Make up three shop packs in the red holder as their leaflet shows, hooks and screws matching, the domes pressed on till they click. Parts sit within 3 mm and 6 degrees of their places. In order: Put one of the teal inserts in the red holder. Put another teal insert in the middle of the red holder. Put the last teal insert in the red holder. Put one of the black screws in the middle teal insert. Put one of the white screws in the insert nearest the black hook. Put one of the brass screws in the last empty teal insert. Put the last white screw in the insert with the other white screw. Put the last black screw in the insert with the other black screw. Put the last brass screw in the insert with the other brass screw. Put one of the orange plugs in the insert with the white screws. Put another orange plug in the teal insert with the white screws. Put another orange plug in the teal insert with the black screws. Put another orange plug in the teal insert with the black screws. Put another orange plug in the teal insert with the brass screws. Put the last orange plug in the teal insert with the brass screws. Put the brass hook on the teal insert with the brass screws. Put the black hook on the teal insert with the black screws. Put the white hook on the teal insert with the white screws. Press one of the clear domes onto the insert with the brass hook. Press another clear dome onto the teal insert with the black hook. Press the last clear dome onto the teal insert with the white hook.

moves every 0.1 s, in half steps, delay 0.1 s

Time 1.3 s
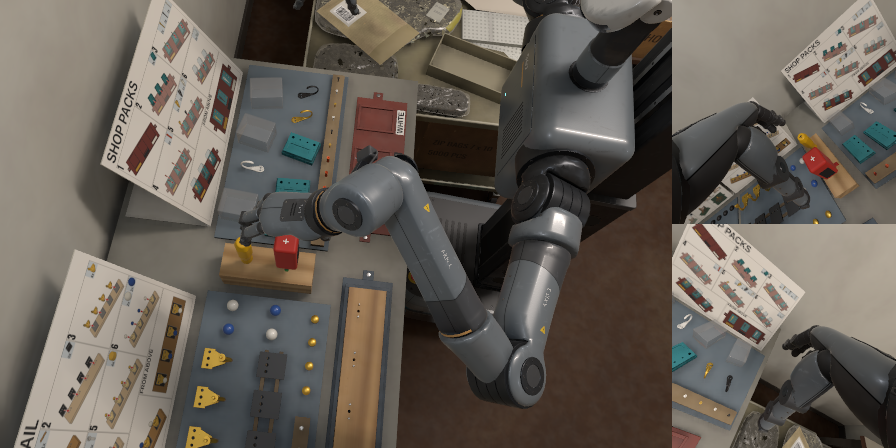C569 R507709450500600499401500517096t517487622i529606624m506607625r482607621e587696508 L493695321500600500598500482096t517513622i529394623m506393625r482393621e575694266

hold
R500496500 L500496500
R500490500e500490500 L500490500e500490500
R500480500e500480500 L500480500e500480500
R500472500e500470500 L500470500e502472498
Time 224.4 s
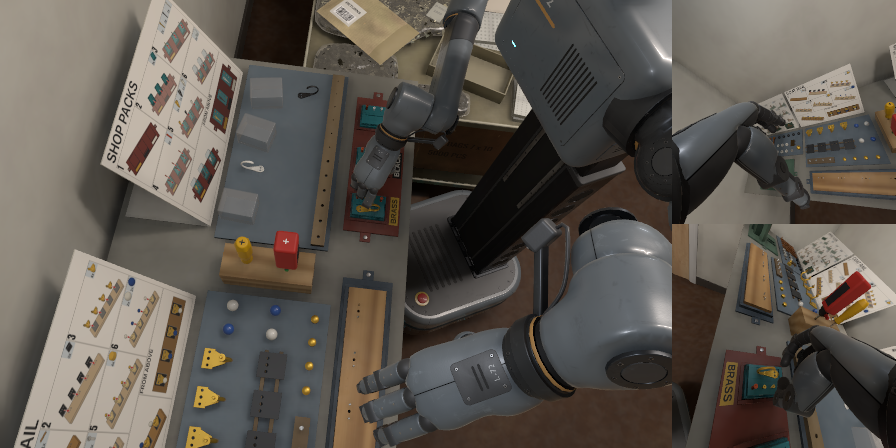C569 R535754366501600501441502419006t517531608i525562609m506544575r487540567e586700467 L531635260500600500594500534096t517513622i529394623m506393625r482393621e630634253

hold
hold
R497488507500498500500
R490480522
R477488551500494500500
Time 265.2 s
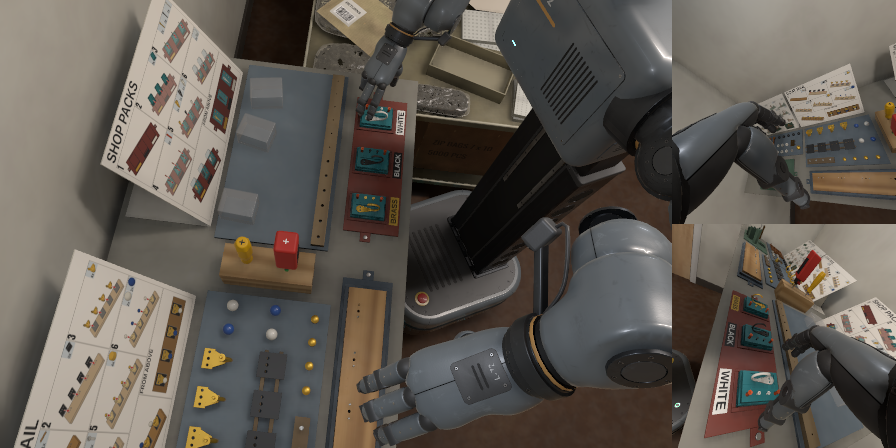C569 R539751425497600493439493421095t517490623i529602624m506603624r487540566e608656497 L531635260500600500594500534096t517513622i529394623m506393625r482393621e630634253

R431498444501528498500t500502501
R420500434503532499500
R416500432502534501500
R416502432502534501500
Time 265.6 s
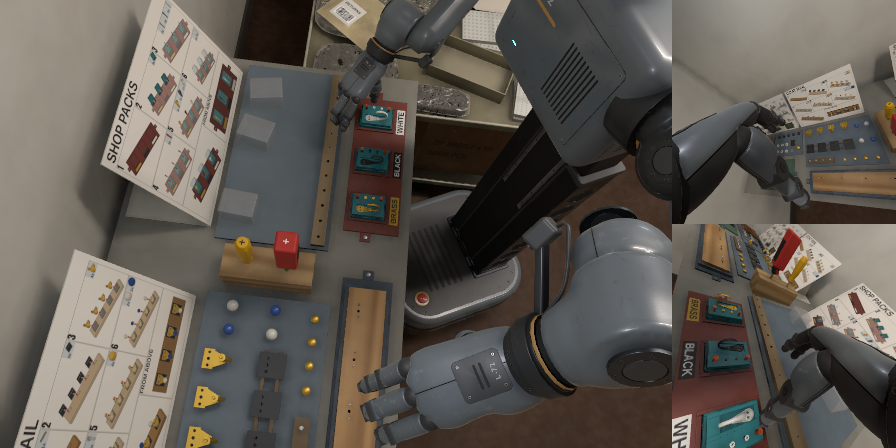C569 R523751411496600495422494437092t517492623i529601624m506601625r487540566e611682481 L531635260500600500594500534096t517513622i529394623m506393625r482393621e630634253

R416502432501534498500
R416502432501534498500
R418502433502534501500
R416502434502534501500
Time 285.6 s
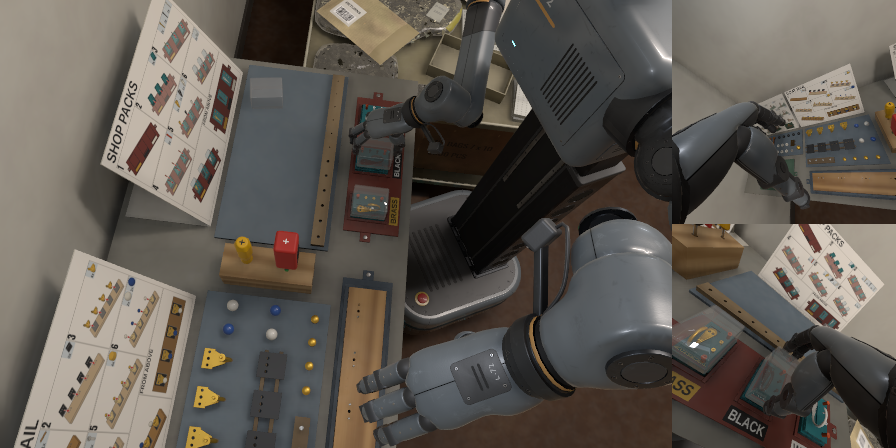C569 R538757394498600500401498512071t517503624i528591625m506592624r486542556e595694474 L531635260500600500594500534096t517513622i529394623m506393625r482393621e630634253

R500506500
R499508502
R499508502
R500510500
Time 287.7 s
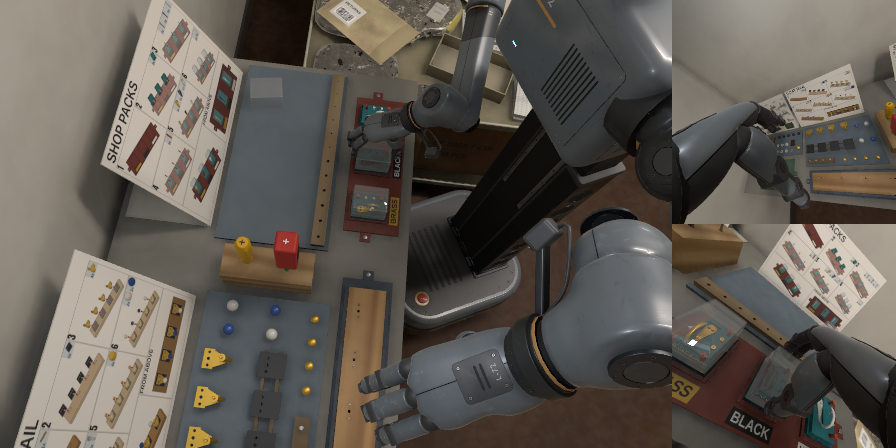C569 R538761393498600500401498513071t516503623i528591624m506591624r486543556e596695473 L531635259500600500594500534096t517513622i529394623m506393625r482393621e630634253

Rt501511500i500495500m500495500
Rt500499500i500501500m500501500
Rt500499500i500501500
R502504501t500498500i500501500m500501500
Rt500498500i500502500m500502500
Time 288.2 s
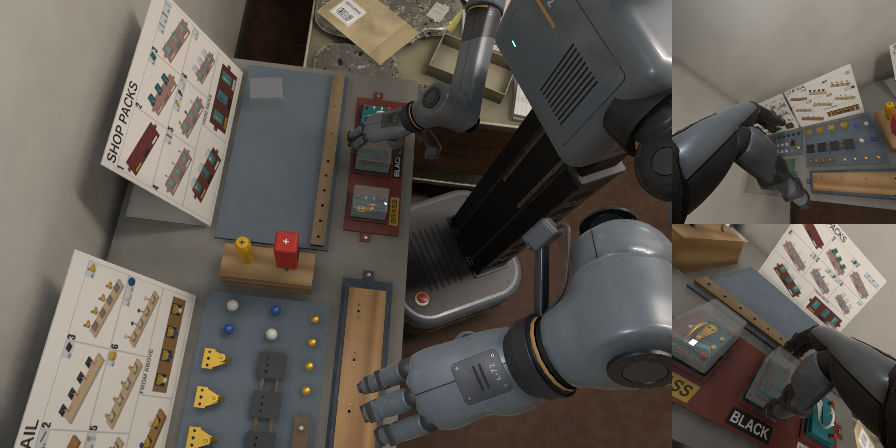C569 R538761393498600500401498512076t516500623i528593624m506593624r486543556e596695473 L531635259500600500594500534096t517513622i529394623m506393625r482393621e630634253

Rt500494500i500505500m500505500r500499502
Rt501492500i501508500m500509500r500499505
Rt501495500i501506500m500506500r500499505
Ri500502500m500502500r500499505
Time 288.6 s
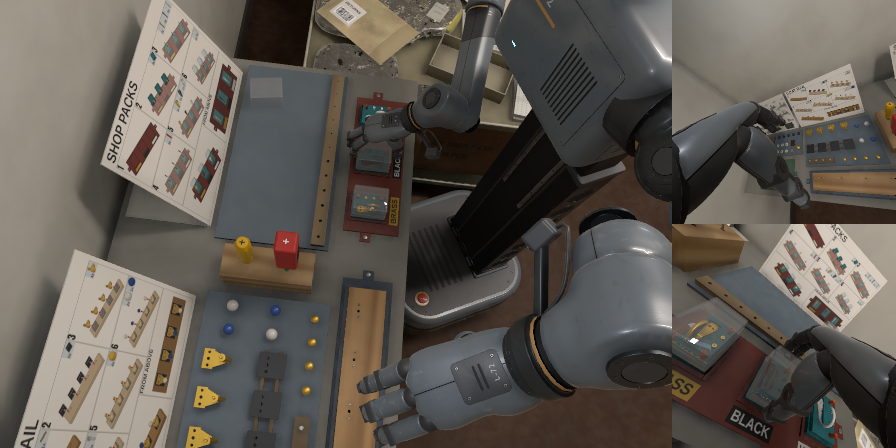C569 R538761394498600500401498512090t516493623i528600624m506600624r487542560e596695473 L531635259500600500594500534096t517513622i529394623m506393625r482393621e630634253

R500498500r500499505
R500486500r500499504
R500474500r500499503e495494507
R500468500
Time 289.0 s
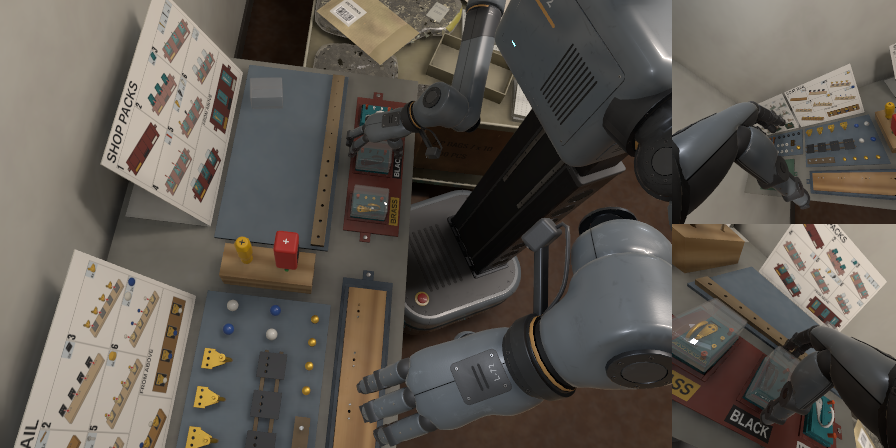C569 R538759394498600500401498512091t516493623i528600624m506601624r487541565e595694474 L531635259500600500594500534096t517513622i529394623m506393625r482393621e630634253

R500470500
R499478502
R500488500
R500496500
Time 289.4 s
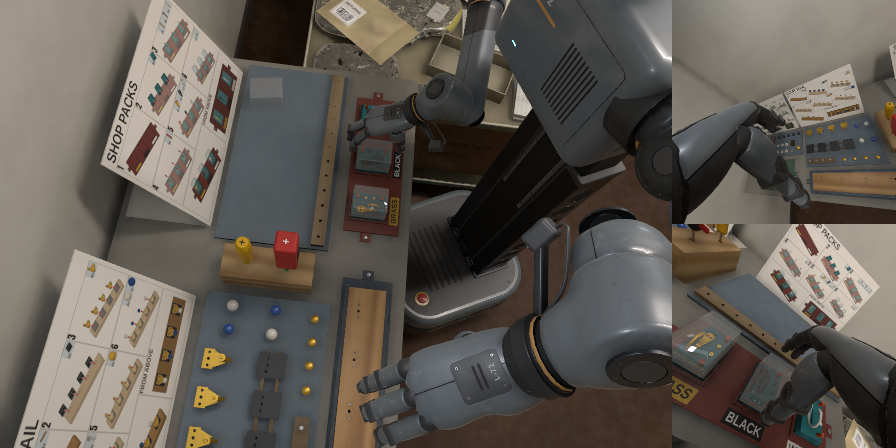C569 R538753394498600500401498512091t516493623i528600624m506601624r487540566e596693475 L531635260500600500594500534096t517513622i529394623m506393625r482393621e630634253

R500498500
R500498500
hold
hold
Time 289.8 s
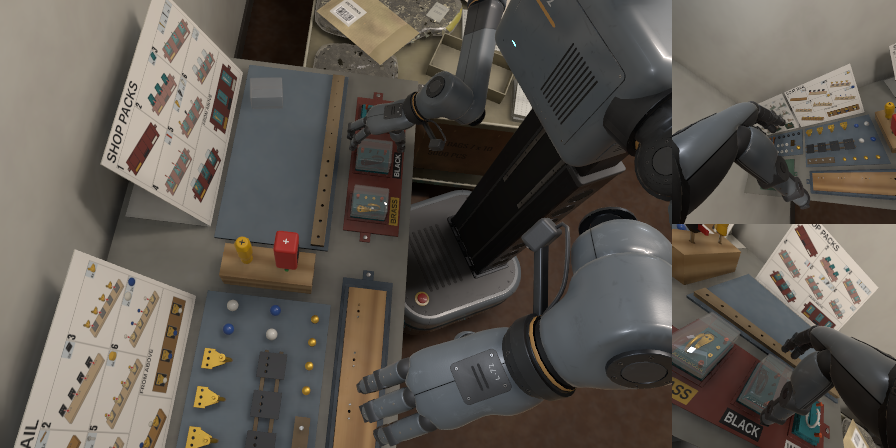C569 R538753394498600500401498512091t516493623i528600624m506601624r487540566e596693475 L531635260500600500594500534096t517513622i529394623m506393625r482393621e630634253

R492490505i500501500m500501500
R480480514500498500500
R455486530500496500500
R427496547500496500500
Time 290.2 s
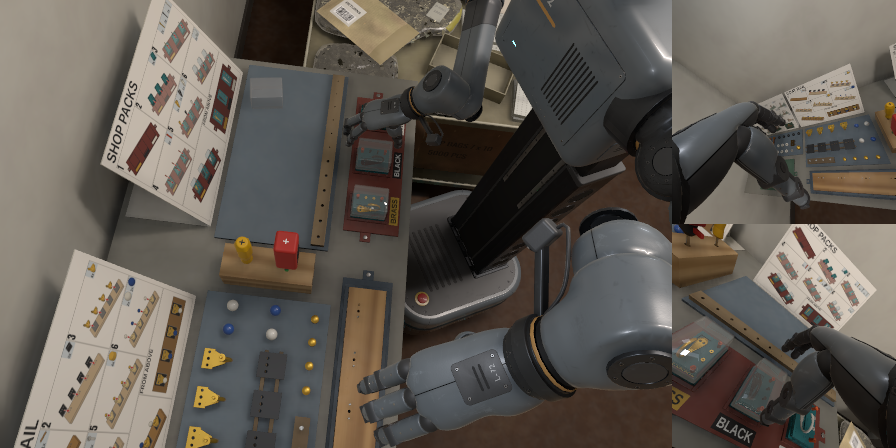C569 R533750397498600500401498511092t516493623i529601624m506601624r487540566e594691478 L531635259500600500594500534096t517513622i529394623m506393625r482393621e630634253

R413502555498494499500e456472537
R413502557498494499500e454466538
R412502559499494502500e458466533
R412502559499494502500
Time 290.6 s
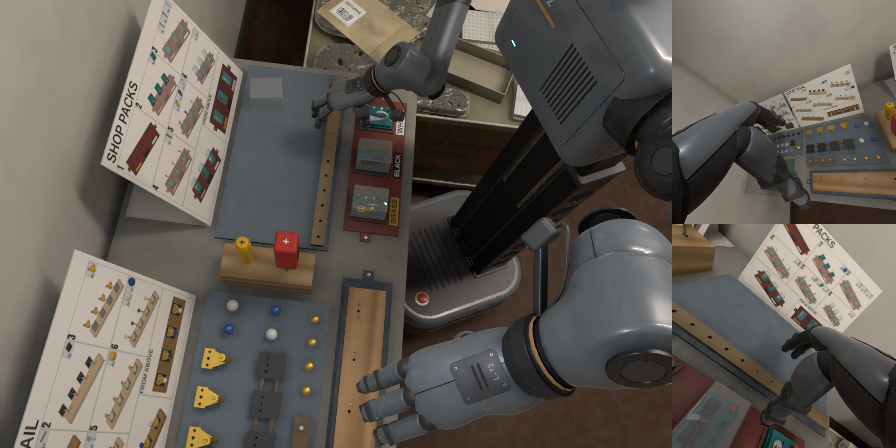C569 R511751412498600499400498506092t516493623i529601624m506601624r487540566e584684486 L531635260500600500594500534096t517513622i529394623m506393625r482393621e630634253

R413502557502494501500
R413500557501494503500
R412500559499494502500
R412502559499494502500e456468515
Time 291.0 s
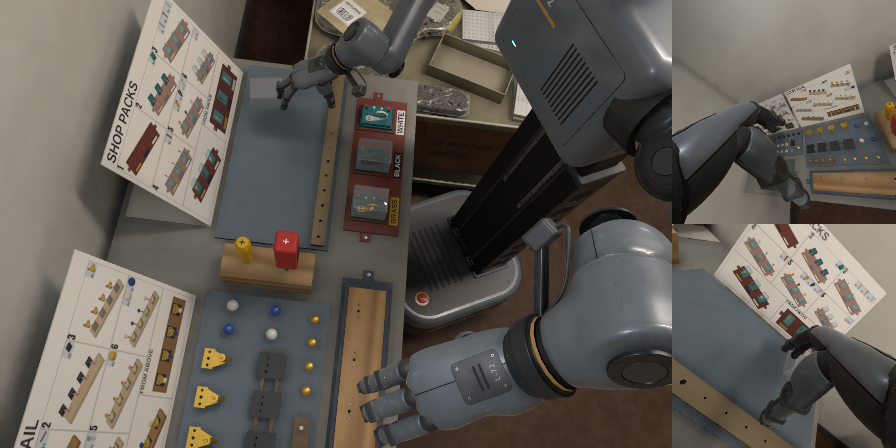C569 R492752424498600499400498501092t516493623i529601624m506601624r487540566e576678490 L531635259500600500594500534096t517513622i529394623m506393625r482393621e630634253

R415502556499494502500
R421500552499496502500
R438500541500496500500
R456500531
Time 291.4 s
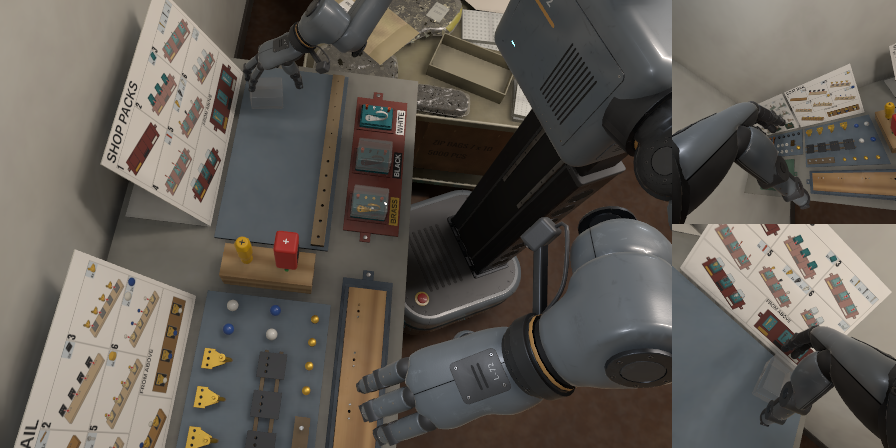C569 R477752434498600499400498497092t516493623i529601624m506601624r487540566e567673491 L531635260500600500594500534096t517513622i529394623m506393625r482393621e630634253

R476504519
R491506507
R497504501
R500502500
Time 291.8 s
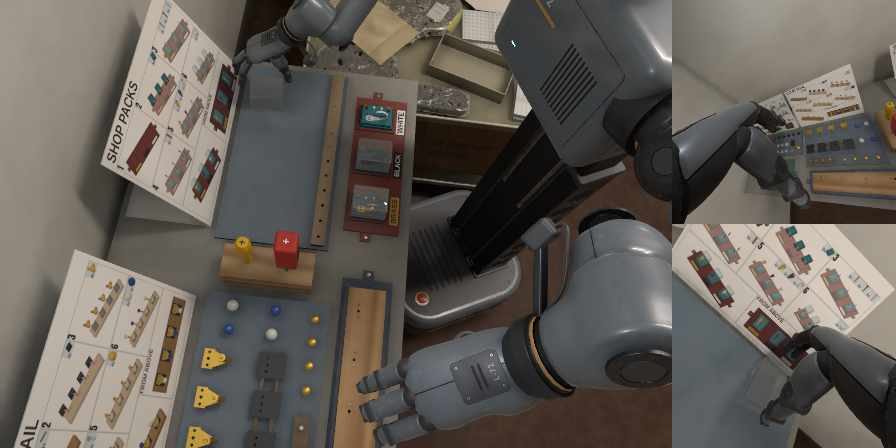C569 R474753436498600499400498497092t516493623i529601624m506601624r487540566e565673491 L531635260500600500594500534096t517513622i529394623m506393625r482393621e630634253

hold
hold
hold
R500512500500496500500
R500526500500494500500
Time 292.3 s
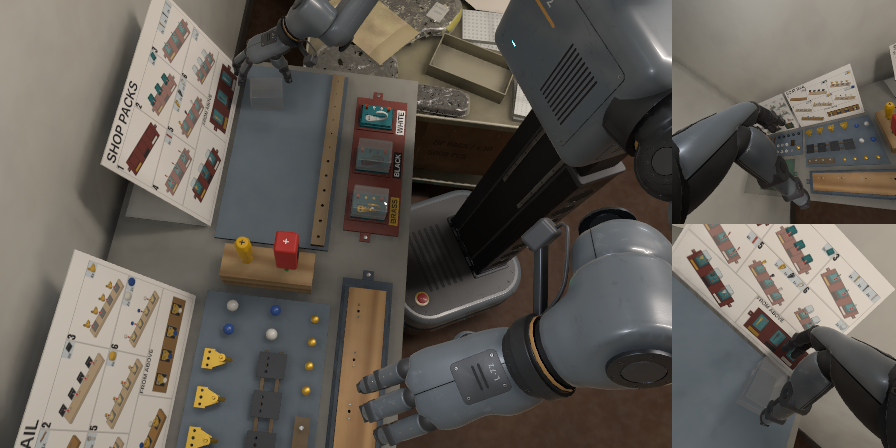C569 R474755436498600499400498496092t516493623i529601624m506601624r487540566e565674490 L531635260500600500594500534096t517513622i529394623m506393625r482393621e630634253

R499536497
R498538499500498500500
R500530500
R502520501
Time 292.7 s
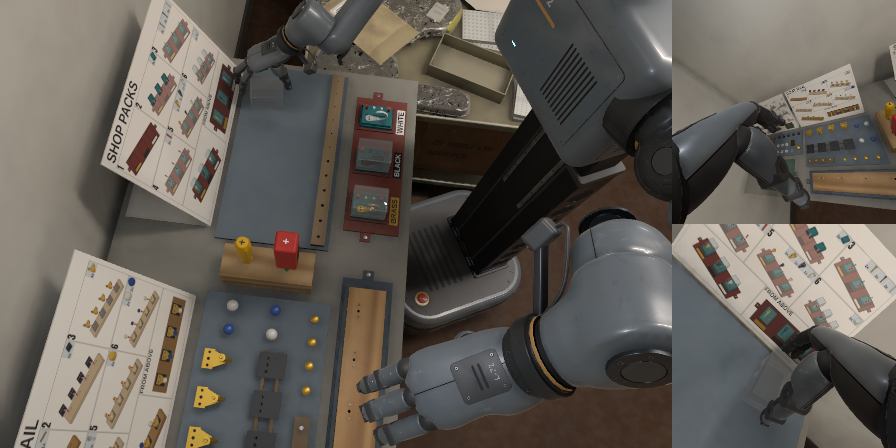C569 R474762436498600499400498493092t516493623i529601624m506601624r487540566e565678488 L531635260500600500594500534096t517513622i529394623m506393625r482393621e630634253

R503510499
hold
R500500500
Rt500504500i500495500m500496500
Rt500507500i499493500m500494500
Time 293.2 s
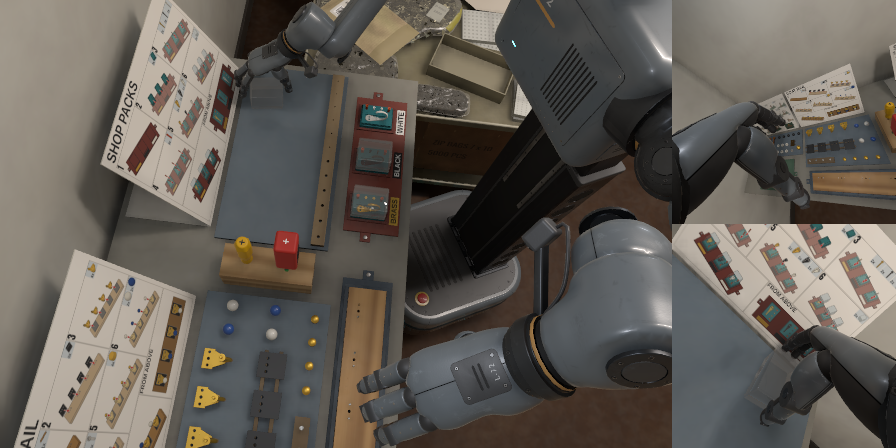C569 R474764436498600499400498494090t517494623i528600624m506601624r487540566e566679487 L531635260500600500594500534096t517513622i529394623m506393625r482393621e630634253

Ri499494500m500494500
Rt500506500i499494500m500494500
Rt500507500i499493500m500494500
Rt500507500i499493500m500494500
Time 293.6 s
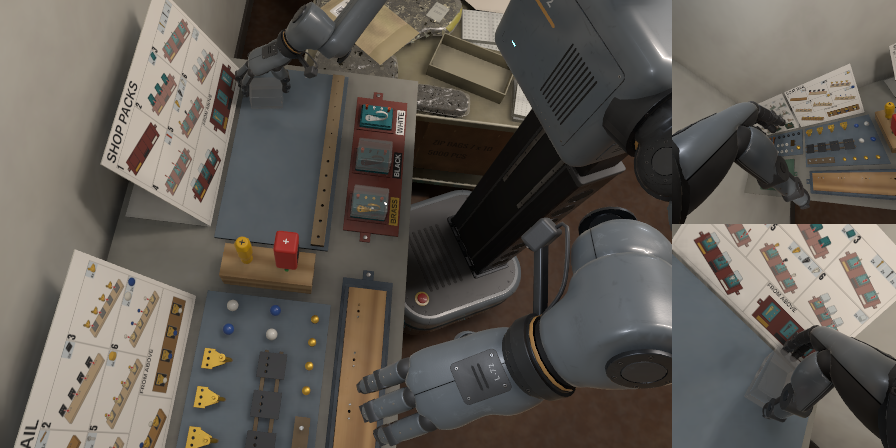C569 R474764436498600499400498494075t516501623i528592624m506593624r487540566e566679487 L531635260500600500594500534096t517513622i529394623m506393625r482393621e630634253

Rt500503501i500498501m500499501
Rt501517501i499492501m500494500r500500499
Rt502532498i499485500m500487499r500500497
Rt503542494i498479499m500481497
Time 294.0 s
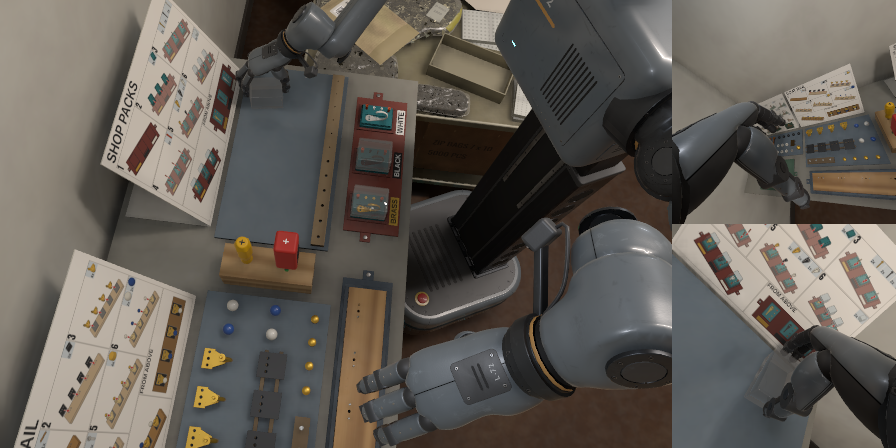C569 R474763436498600499400498494072t516502624i528591625m506592624r487540565e566679487 L531635260500600500594500534096t517513622i529394623m506393625r482393621e630634253

Rr500500497
Ri498479499r500500497
Rt504539494
Rr500500497
hold
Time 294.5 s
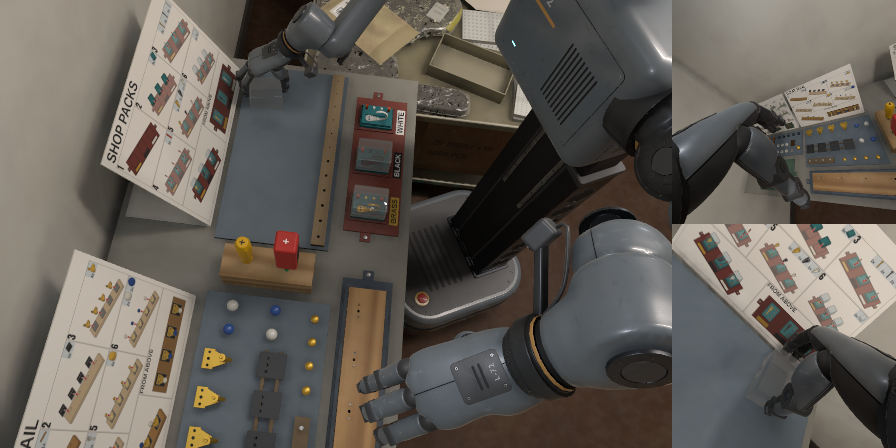C569 R474763436498600499400498494071t516504624i528591625m506592624r487540561e566679487 L531635260500600500594500534096t517513622i529394623m506393625r482393621e630634253

R500498500r500501497
R506486500
R520476497500502500500
R550474491500504500500r500501499e529482519
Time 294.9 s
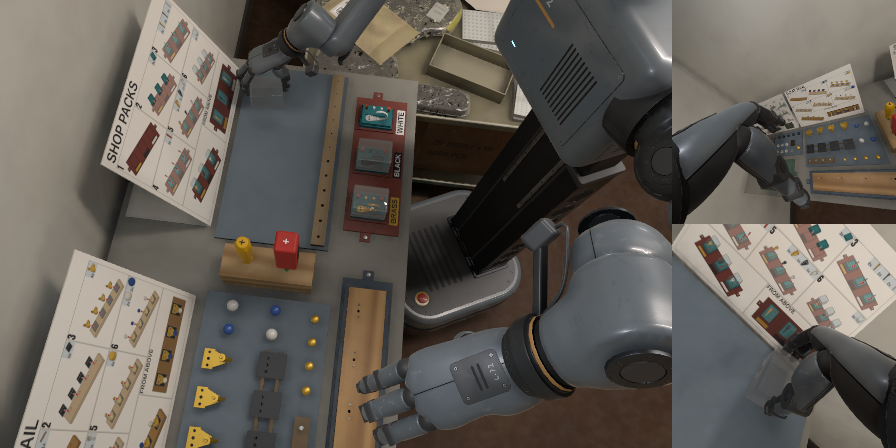C569 R476761436498600499400498494071t516504624i528591625m506592624r487541558e567677489 L531635260500600500594500534096t517513622i529394623m506393625r482393621e630634253

R580476485500506500500e547482522
R596478483500506500500
R601478480500506500500
R599478480500506500500
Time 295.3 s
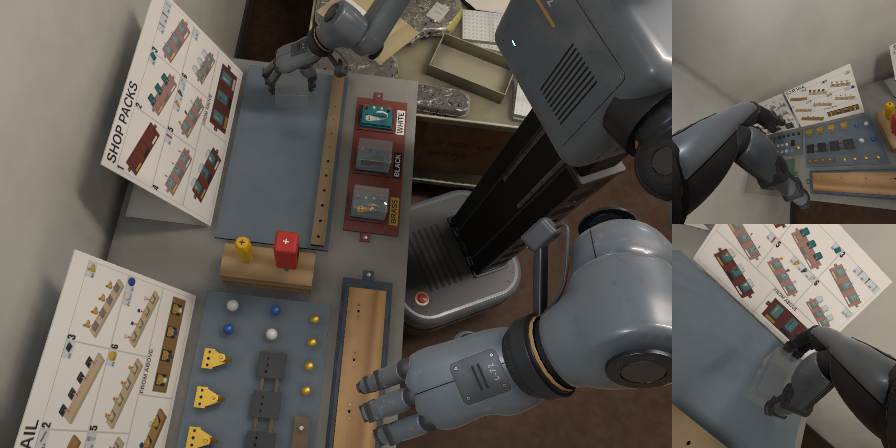C569 R495755432497600499400497499071t516504624i528591625m506592624r487542557e580674493 L531635260500600500594500534096t517513622i529394623m506393625r482393621e630634253

R599480481501508498500e565486509
R599480481499508497500e564484507
R601480480498506499500e567482504
R601478482500506500500e566480501
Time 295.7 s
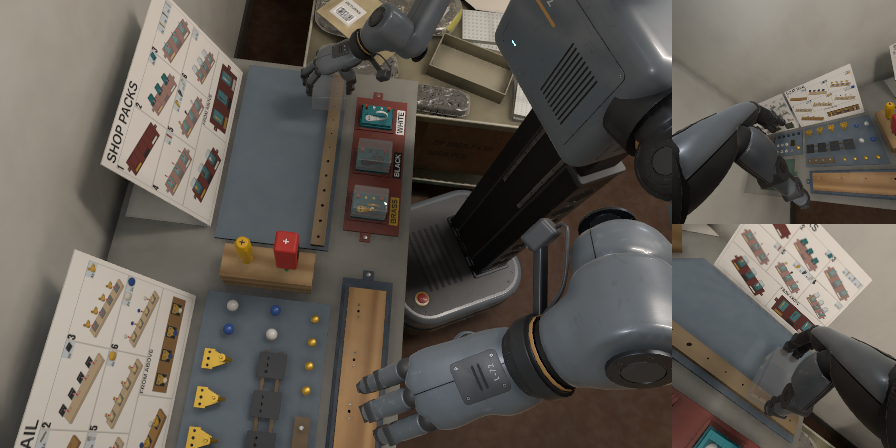C569 R517750428497600499400498504071t516504624i528591625m506592624r487542557e595670494 L531635260500600500594500534096t517513622i529394623m506393625r482393621e630634253

R601478482501508498500e565480497
R597482481501508498500e563480496
R590490482500506500500t505539494r500501499
R560520488
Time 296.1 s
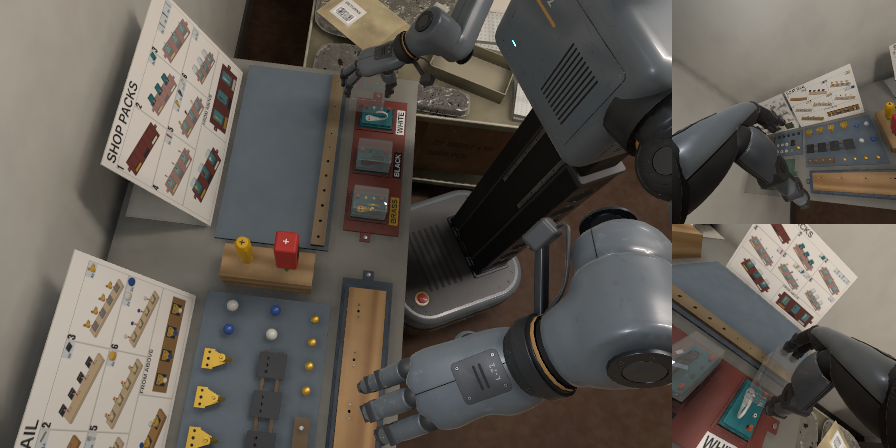C569 R538746424497600500401497510071t516504624i528591625m506592624r486542557e609666493 L531635259500600500594500534096t517513622i529394623m506393625r482393621e630634253

R530548494499502497500
R511550500
R502538501
R500522500500500500500
